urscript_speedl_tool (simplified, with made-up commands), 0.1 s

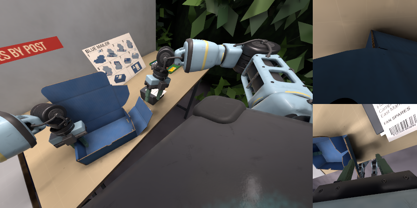R -19 379 382, -27 95 -17, 80 32 51, 60. L -343 492 178, 11 98 -18, 83 0 55, 21. Base. Head -40 48. Camera 508, 0 74 67, 100 0 0

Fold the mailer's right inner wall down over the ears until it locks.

right: speedl(in_tool([-0.001, 0.004, 0.007, 0.00, 0.00, 0.00]), a=5)
right: rq_move(116)
left: speedl(in_tool([0.000, 0.000, 0.000, 0.00, 0.00, 0.00]), a=5)
left: rq_move(205)
set_base([0.000, 0.000, 0.00])
set_head([0.00, 0.00])
